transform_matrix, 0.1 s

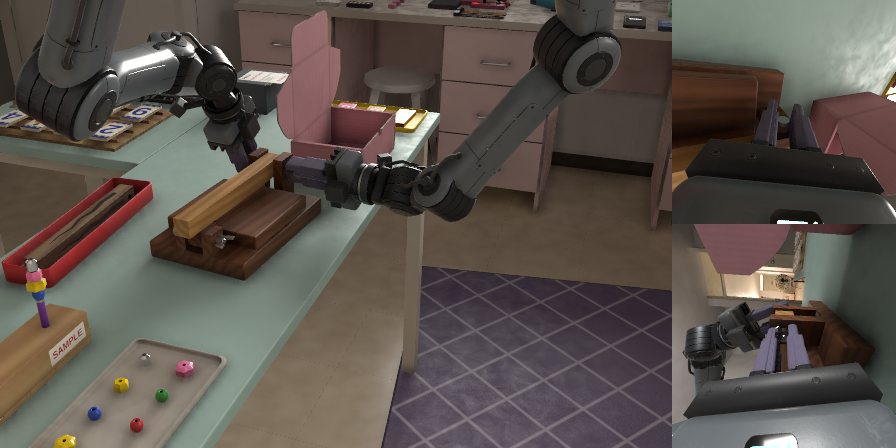R 401 42 85, 66 75 0, 19 -16 -97, 15. L 468 118 81, 32 -28 -91, 68 -60 42, 21. Base. Camera -801 286 624, 86 -22 -47, -26 -97 -1
right matrix: 0.728 0.185 0.660 0.401 -0.640 -0.161 0.752 0.042 0.246 -0.969 0.001 0.085; gripper: 0.015
left matrix: 0.662 0.677 0.322 0.468 0.750 -0.600 -0.278 0.118 0.005 0.425 -0.905 0.081; gripper: 0.021
base: 0.000 0.000 0.000

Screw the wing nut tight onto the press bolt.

right matrix: 0.728 0.188 0.660 0.401 -0.639 -0.165 0.752 0.042 0.250 -0.968 0.000 0.085; gripper: 0.044
left gripper: 0.044
